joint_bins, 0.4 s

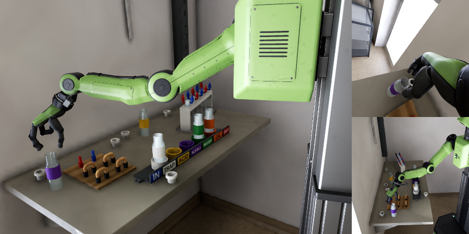R joints 53 -13 44 -62 -14, 725 10 941, 0 -1 -100, 93 37 0, 49, tips 15 15 124, 24 79 125, 6 79 125, -10 40 66. Torso joints 756. Base. Camera 29 759 1344, 31 -89 -33, -95 -31 -4

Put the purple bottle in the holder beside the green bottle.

131 128 122 131 129 131 128 128 128 128 128 128 128 128 128 128 128 128 128 128 128 128
